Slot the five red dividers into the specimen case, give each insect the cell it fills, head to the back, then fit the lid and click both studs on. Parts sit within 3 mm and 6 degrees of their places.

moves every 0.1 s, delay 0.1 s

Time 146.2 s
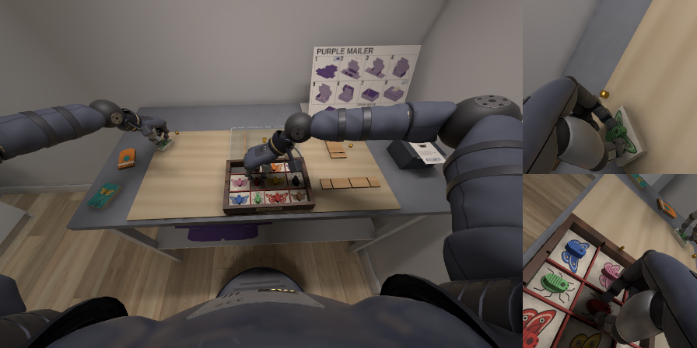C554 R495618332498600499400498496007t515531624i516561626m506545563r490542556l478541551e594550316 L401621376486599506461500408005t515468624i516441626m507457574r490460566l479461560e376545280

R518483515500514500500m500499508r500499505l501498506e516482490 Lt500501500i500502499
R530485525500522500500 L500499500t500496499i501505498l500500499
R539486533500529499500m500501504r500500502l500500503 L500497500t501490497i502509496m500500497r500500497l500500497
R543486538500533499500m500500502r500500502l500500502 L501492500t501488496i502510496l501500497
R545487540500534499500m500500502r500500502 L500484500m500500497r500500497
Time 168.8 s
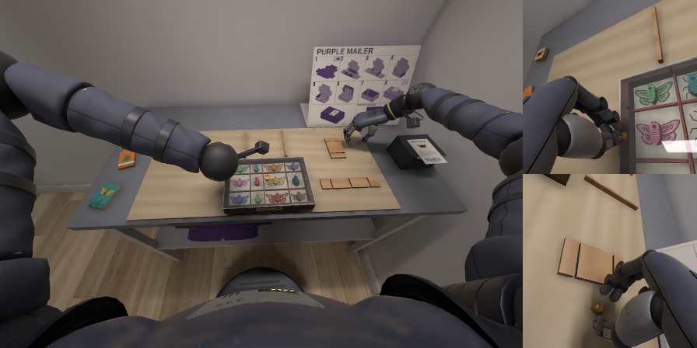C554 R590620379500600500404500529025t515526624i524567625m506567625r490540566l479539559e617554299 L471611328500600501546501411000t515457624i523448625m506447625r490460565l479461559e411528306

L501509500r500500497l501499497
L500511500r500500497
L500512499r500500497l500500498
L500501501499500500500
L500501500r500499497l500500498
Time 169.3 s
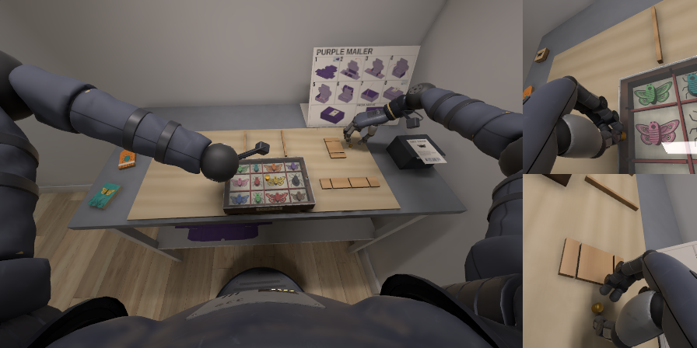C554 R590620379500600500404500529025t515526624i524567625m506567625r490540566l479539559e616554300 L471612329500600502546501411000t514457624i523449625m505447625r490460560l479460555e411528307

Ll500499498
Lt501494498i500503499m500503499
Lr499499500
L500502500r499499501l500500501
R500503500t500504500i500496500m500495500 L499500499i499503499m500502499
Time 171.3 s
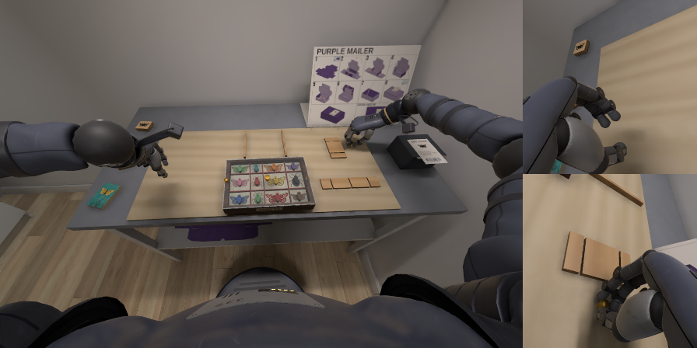C554 R590624378500600500404500529001t515537623i524558626m506549623r490540562l479540556e616556299 L429598325500600500546500411026t515474624i524433625m506433625r490460566l479461560e371531266

R498477498m500499500r500500497l500500498
R489475490
R478477481i497489496r500501497l500501498e515485484
R467482472t501507498i498491497m501501500l500501498e516486478
R460487465r500501498l500501498e516490477
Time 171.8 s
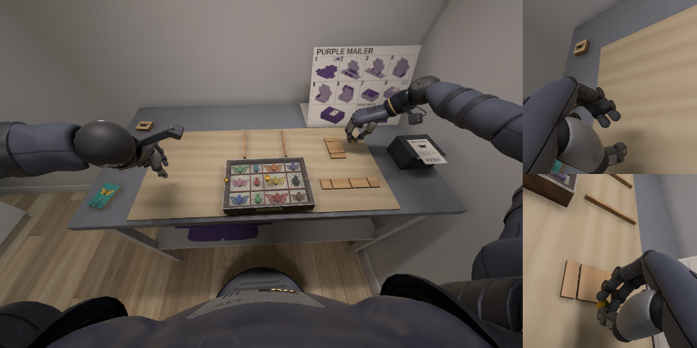C554 R583612373500600500404500529001t515538623i524557625m506550624r490540558l478540553e621551294 L429599325500600500546500411026t515474624i524433625m506433625r490460566l479461560e371531266

R456491462r500501498e513494481
R455493462t502509497i497490496m500499500l500501499e510493483
R455495462t502511497i497489496r500501499
R455497462t502513496m500498500r500502499
R455498462
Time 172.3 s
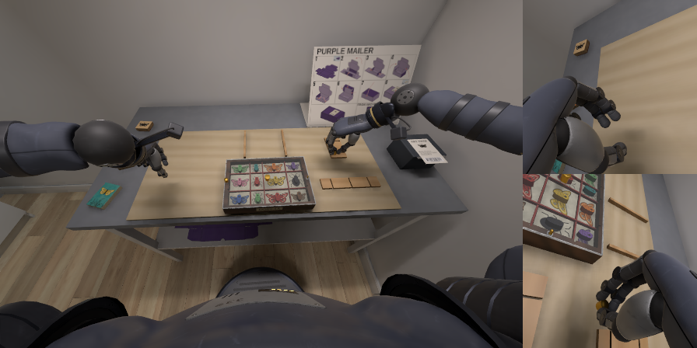C554 R559608352501600501404500529001t515537623i525557625m506550624r490542556l478542551e627546284 L429598325500600500546500411026t515474624i524433625m506433625r490460566l479461560e371531266

R457500463i496488495
R462502467
R469505473t503510497i497487495e495495507
R479507482t503508498i498489497m500502502
R488507490i498488496
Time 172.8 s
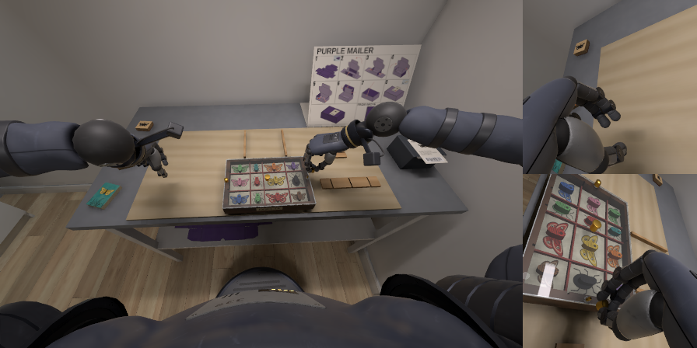C554 R539609334501600501404500529000t514538623i524557626m506548624r490543556l478542551e627544285 L429598325500600500546500411026t515474624i524433625m506433625r490460566l479461560e371531266

R495505495m500502501
Rt504508497
hold
hold
hold
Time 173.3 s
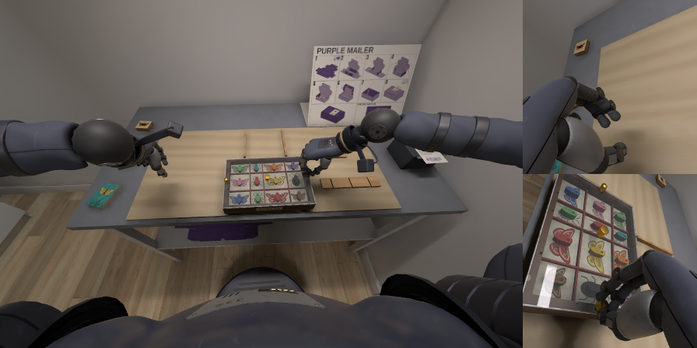C554 R537610332500600500404500529000t514538624i525557626m506548624r490543556l478542551e626544286 L429597325500600500546500411026t515474624i524433625m506433625r490460566l479461560e371531266

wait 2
R500500501
hold
R499500500
hold
Rt504509498m500503502
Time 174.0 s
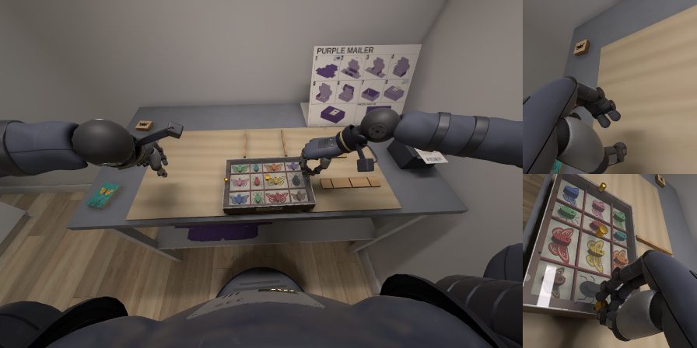C554 R537610333500600500404500529000t515538624i525557626m506548624r490543556l478542551e626544286 L429598325500600500546500411026t515474624i524433625m506433625r490460566l479461560e371531266

R500501500500499500500
R500503501
R500503502
R499503502
R499503500
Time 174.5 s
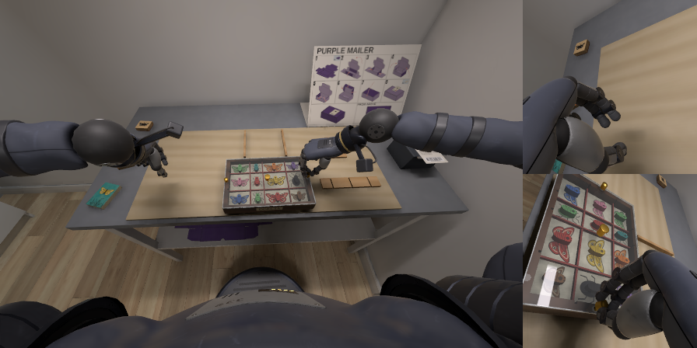C554 R537611333500600500404500528000t515538624i525557626m506549625r490543556l478542551e626544287 L429598325500600500546500411026t515474624i524433625m506433625r490460566l479461560e371531266

R499502498
Rt505511496i496487495m501502501
R500502497t505512495m501501500
R501503497t505514495i496486494
R502503498m500502501
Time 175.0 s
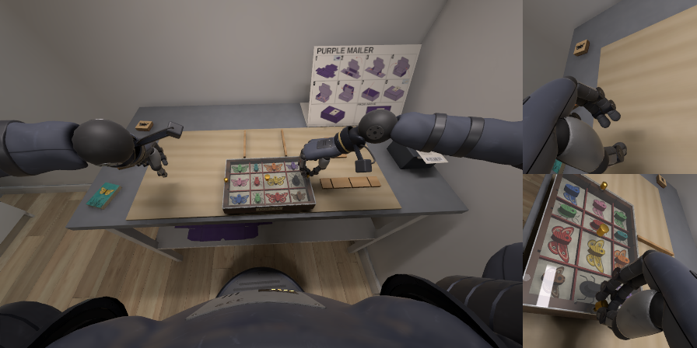C554 R537611333500600501404500528000t515538624i525557626m506548624r490543556l478542551e626545287 L429598325500600500546500411026t515474624i524433625m506433625r490460566l479461560e371531266

R502503499i496487494
R502503500t504513495
R501503500
R499503500
R499504500
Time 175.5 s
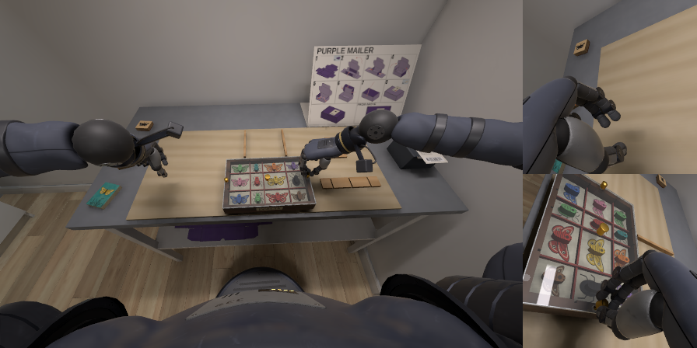C554 R537612333500600501404500528000t516539623i525558626m506549624r490543556l478542551e626545287 L429598325500600500546500411026t515474624i524433625m506433625r490460566l479461560e371531266

R500505499
R501505498
R500500499
hold
hold
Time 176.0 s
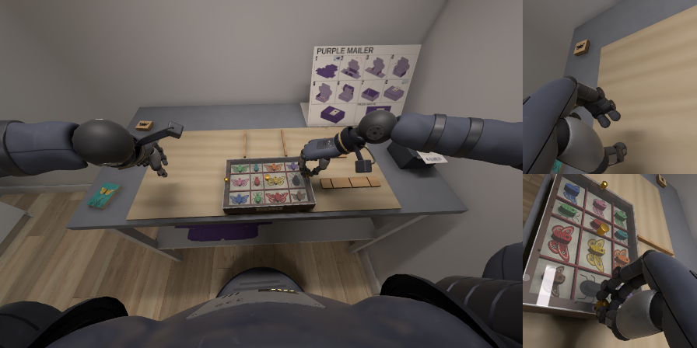C554 R537612333500600501404500528000t517539623i525558626m506549624r490543556l478542551e626545287 L429598325500600500546500411026t515474624i524433625m506433625r490460566l479461560e371531266

Rt502512496i496486495
hold
hold
R501501499
R501502499
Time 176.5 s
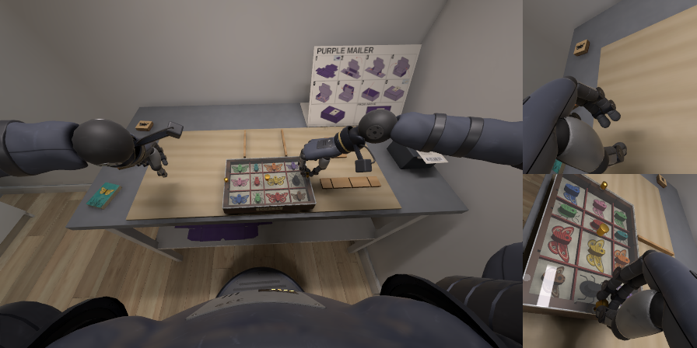C554 R537611333500600500404500528000t517539623i524558626m506549624r490543556l478542551e626545287 L429597325500600500546500411026t515474624i524433625m506433625r490460566l479461560e371531266

Rt500511496
hold
R501501499
R500501498
R500501499
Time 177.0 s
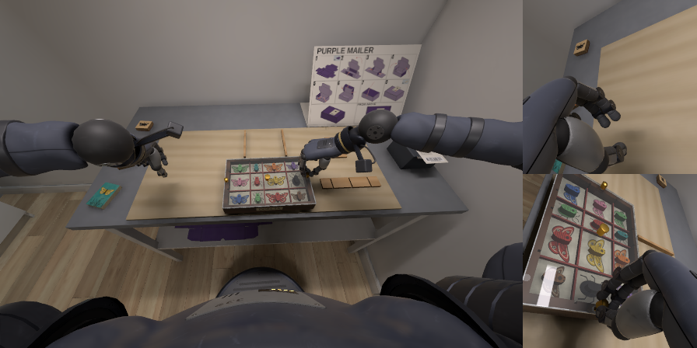C554 R537611333500600500404500528000t517539623i524558626m506549624r490543556l478542551e626545287 L429598325500600500546500411026t515474624i524433625m506433625r490460566l479461560e371531266

R500500501
hold
hold
R502499500t499511496
hold
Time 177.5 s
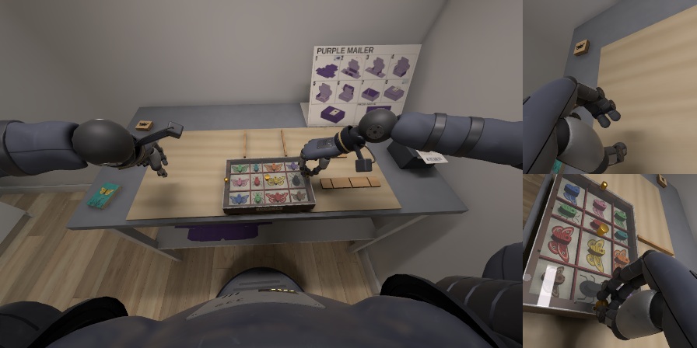C554 R537611333500600500404500528000t517539623i524558626m506549624r490543556l478542551e626545287 L429598325500600500546500411026t515474624i524433625m506433625r490460566l479461560e371531266

R500501500t499508497i497487495
R499503500t499506498i498489496
R499503500i497488496
R500503500i497486495
R501503500t501509497i496486494
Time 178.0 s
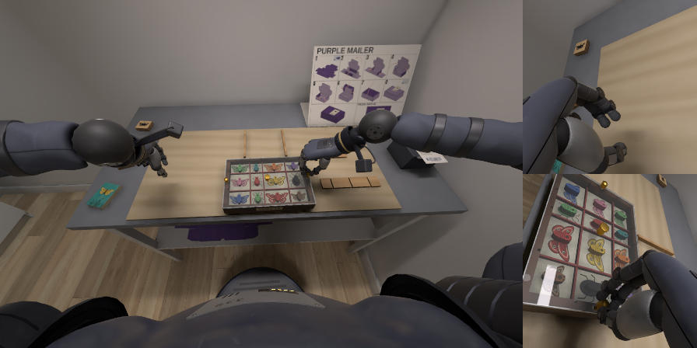C554 R537612333500600500404500528000t515539623i525558626m506549624r490543556l478542551e626545287 L429597325500600500546500411026t515474624i524433625m506433625r490460566l479461560e371531266

R501504500t501511496i497486494m500501500
Rt502512496i497487495
R500502501t502510497i497488496m501502502
Rt502512496i496487495m501501501
R500502500499500500500
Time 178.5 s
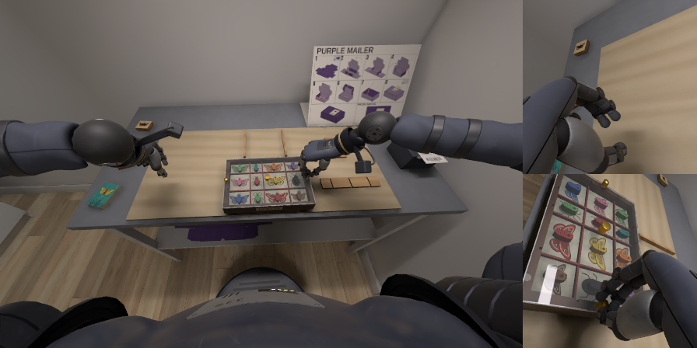C554 R537613333500600500404500528000t515538623i525557626m506548624r490543556l478542551e626545287 L429597325500600500546500411026t515474624i524433625m506433625r490460566l479461560e371531266

R500503500t501512496m500503501
R500503500
R500503500
R500503500
hold
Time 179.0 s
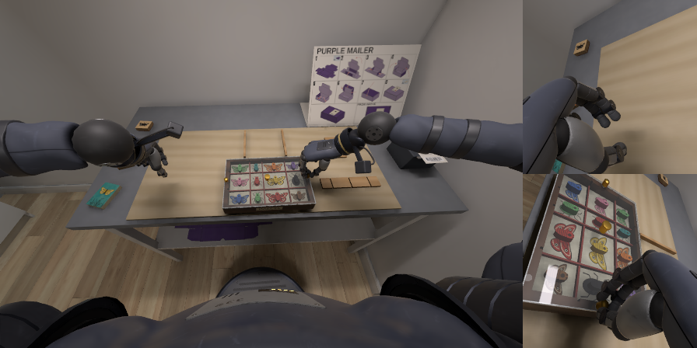C554 R537613333500600500404500528000t515538624i524557626m506547623r490543556l478542551e626546287 L429597325500600500546500411026t515474624i524433625m506433625r490460566l479461560e371531266

R500503500499500500500
R501503500
R500500500500500500500
hold
hold
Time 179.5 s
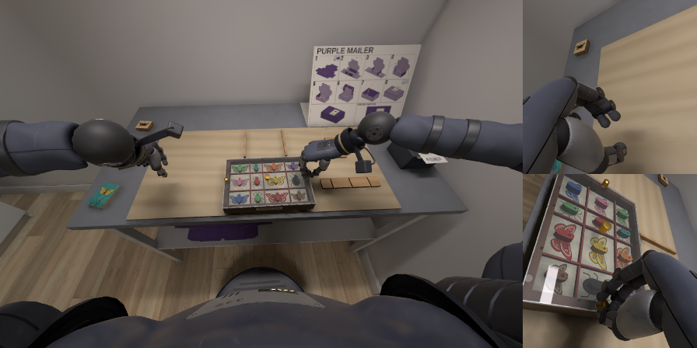C554 R538613333500600499404500528000t515538624i524557626m506548623r490543556l478542551e626546287 L429598325500600500546500411026t515474624i524433625m506433625r490460566l479461560e371531266

hold
hold
Rt501512496i497487495
Rt500506498i499494498m500501501
R500500501t500499500i500501500m500501500
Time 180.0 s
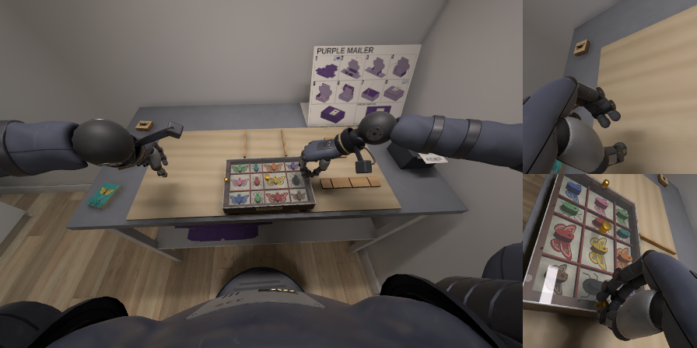C554 R537613333500600499404500528000t515538624i524557626m506548623r490543556l478542551e626546287 L429597325500600500546500411026t515474624i524433625m506433625r490460566l479461560e371531266

Rt500498500i500502500m500502500
R500499500t500497500i499503500m500504500
Rt500497500i499503500m500505501
R500498500t500493500i500506499m500513501r500498502l500499502
R500496500t500496500i500504499m500514501r500499504l501498503
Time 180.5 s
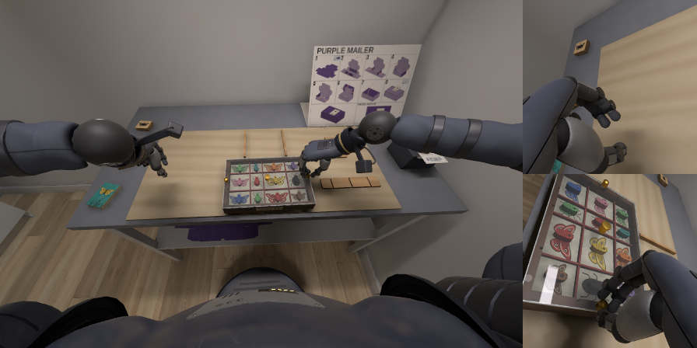C554 R538613333500600499404500528007t515534624i524561626m506551623r490543556l478542551e626546287 L429598325500600500546500411026t515474624i524433625m506433625r490460566l479461560e371531266

R500494500m501510501r500497505l501498506
R499494500t500499500r500499506l500499504
R500494500i500499500
R500496500t500499501r500501503l500500502
Rr500500502
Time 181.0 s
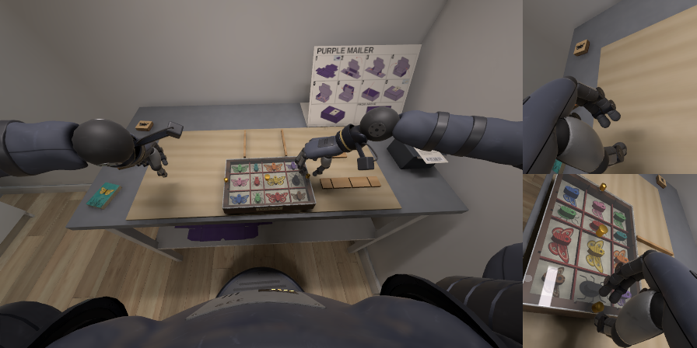C554 R537610333500600499404500528020t515530624i524565625m506564625r490540563l478540557e626545286 L429598325500600500546500411026t515474624i524433625m506433625r490460566l479461560e371531266

Rr500500502
Rl501500501
Rt500505500i500496500m500497501
R500500499t500506500i500495500m500496501
R499501498t500506500i500495500m500495500l500500501
Rt500506500i500495500m500494500
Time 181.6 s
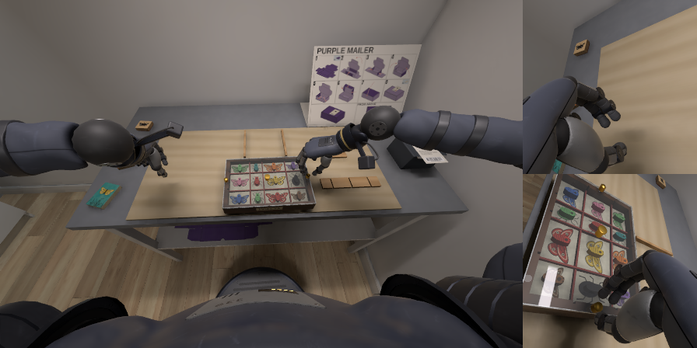C554 R537610333500600499404500528013t515533625i524561625m507562626r490541566l479539559e626545286 L429598325500600500546500411026t515474624i524433625m506433625r490460566l479461560e371531266

R500501499t500506500i500495500m500494500
R500502500t500506500i500495500m500495500
R500503500t500505500i500495500m500494500
R500503500t500504498i499498499m500498499
R500504499t501509497i499496498m499496498r500500498l500500498
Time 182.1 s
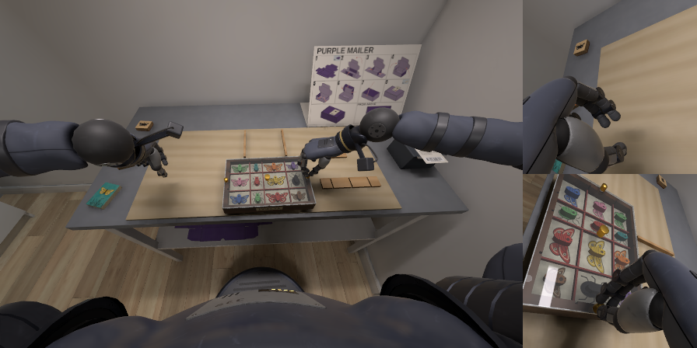C554 R537611333500600499404500528000t515541625i524553626m507554626r490541566l479539560e626545286 L429598325500600500546500411026t515474624i524433625m506433625r490460566l479461560e371531266

R500506499t501513495i499495498m499494497r500500497
R501507499l501500497
R501509499r500500497
R500510500r499500497l501501498
R500511499l500500498
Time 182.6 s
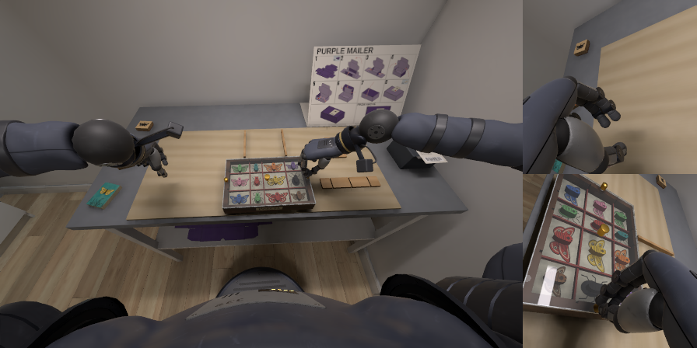C554 R537611333499600500404499528000t515544624i524552625m506552625r491541562l479540557e626546287 L429597326500600501546501411026t515474624i524433625m506433625r490460566l479461560e371531266

R500512499r500500497l500500498
Rl500500498
R500501501r500501497l500501498
Rl500501498
R499502500500500500500l500501498
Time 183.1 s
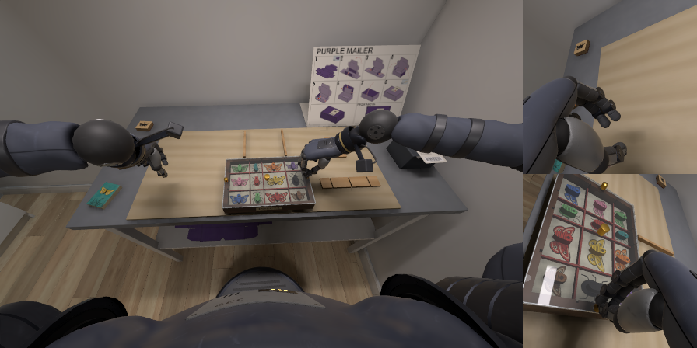C554 R537611333500600500404500528000t515545623i524552625m506552625r490541558l479540553e626546287 L429598326500600501546500411026t515474624i524433625m506433625r490460566l479461560e371531266

R500502499t500506498i499497499m500498499r500501499
Rr500501500l501500500
Rr500501501l501500501
R501499498t501504499i499499499m500499499r500500502
R504492497t500492501i501509501m501509501r500498503l500500502
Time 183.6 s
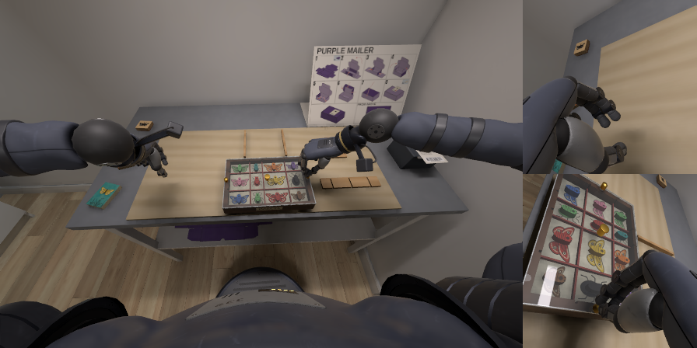C554 R537611333500600500404500528000t515544624i524552625m506552625r490542557l479541552e626546287 L429597325500600500546500411026t515474624i524433625m506433625r490460566l479461560e371531266

R510484494t500478501i501517501m501521501r500498507l501498505
R518478489t500474501i501522501m500523501l500499503
R526474484t500480500i499517500m500516500
R533472480i499509499r500500502l500500502
R534472480l500500502
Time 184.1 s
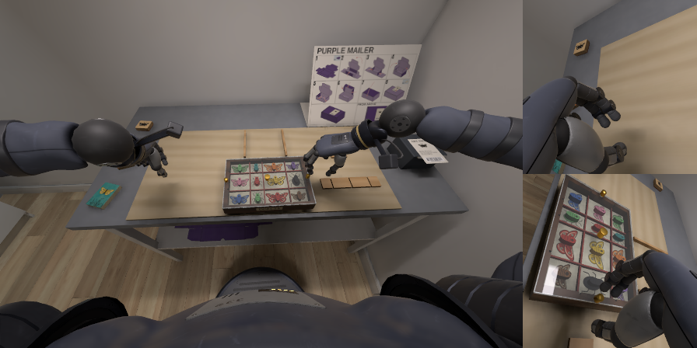C554 R545602328500600500404500528040t515520625i525574626m506575626r490540565l479540556e631545276 L429598325500600500546500411026t515474624i524433625m506433625r490460566l479461560e371531266

R530476483
R523482486l500500501
R517489490
R511494494
Rl500499501
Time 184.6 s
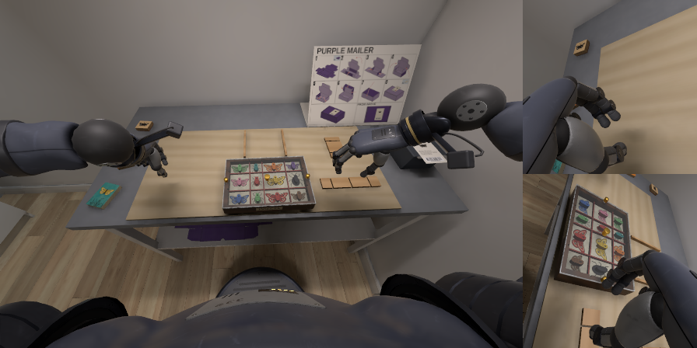C554 R559591320500600500404500528047t515516625i524577625m507578626r490540566l479540559e637548258 L429597325500600500546500411026t515474624i524433625m506433625r490460566l479461560e371531266

R501499500
hold
hold
hold
hold
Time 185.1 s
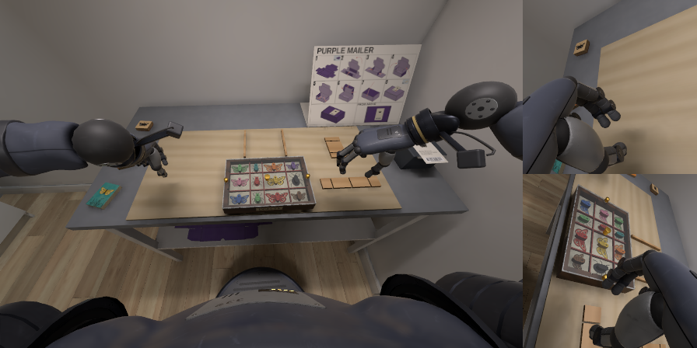C554 R561590319500600500404500528047t515516625i524577625m507578626r490540566l478539560e638548257 L429598325500600500546500411026t515474624i524433625m506433625r490460566l479461560e371531266

hold
hold
hold
hold
hold
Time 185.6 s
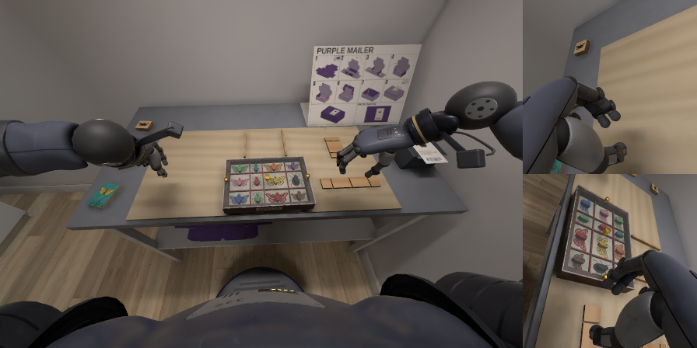C554 R561590320500600500404500528047t515516625i524577625m507578626r490540566l478539560e638548257 L429598325500600500546500411026t515474624i524433625m506433625r490460566l479461560e371531266

done
